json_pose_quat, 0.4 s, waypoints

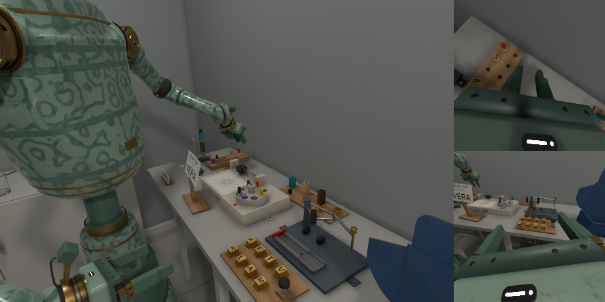R 298 -256 175, 65 76 -8, 75 -61 25, 110. L 361 574 139, 30 56 -77, 88 -47 0, 26. Base. Camera 543 -630 543, -19 92 -35, 98 18 -8
{"right": {"position": [0.298, -0.256, 0.175], "rotation": [0.204, -0.622, -0.391, -0.648], "gripper": 0.110}, "left": {"position": [0.361, 0.574, 0.139], "rotation": [0.173, -0.808, -0.483, -0.289], "gripper": 0.026}, "base": [0.000, 0.000, 0.000]}

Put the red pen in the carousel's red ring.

{"left": {"position": [0.334, 0.666, 0.125], "rotation": [0.178, -0.801, -0.495, -0.287]}}
